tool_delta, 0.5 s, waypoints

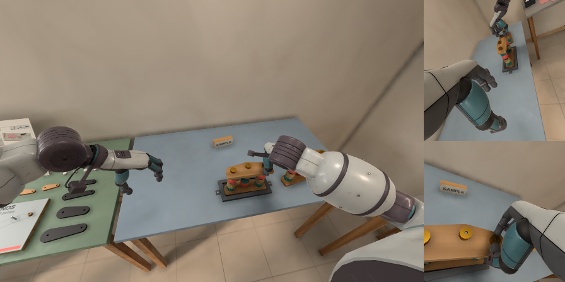R 233 589 443, -1 100 0, 31 0 95, 10, tips 23 37 133, 26 78 135, 9 56 78. L -233 499 310, 0 100 0, -81 0 -59, 79, tips 22 -8 153, 34 -107 155, 9 -108 155. Camera 1528, 0 70 72, 100 0 0

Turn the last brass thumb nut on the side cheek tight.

R500502496500499459502t500499500i500502500m500500499 L500500500t500500500i500500500m500500500
